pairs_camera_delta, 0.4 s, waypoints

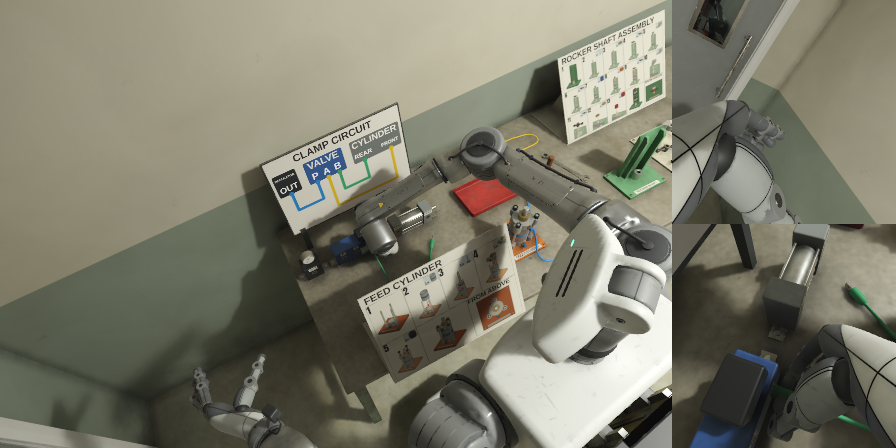R 109 83 1308, -46 36 81, 85 -9 52, 0, tips 18 40 121, 19 64 123, 7 48 68, -11 47 60. L -204 275 786, -16 -57 81, 96 -29 -1, 104, tips 9 10 133, 25 -112 135, 6 -113 135, -11 -113 131. Base. Camera 1990, -17 -55 -82

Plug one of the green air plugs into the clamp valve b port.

R: position x=+0 y=-2 z=+0 rotation rx=+0.2 ry=-0.3 rz=-0.2 thumb thumb_x=+2 thumb_y=+20 thumb_z=-9 index index_x=+4 index_y=-21 index_z=-12 middle middle_x=+0 middle_y=+0 middle_z=+0 ring ring_x=+0 ring_y=-1 ring_z=+0 | L: position x=+0 y=-1 z=+1 rotation rx=+0.0 ry=-0.1 rz=+0.0 | base forward=+0 left=+0 turn_left=+0.0
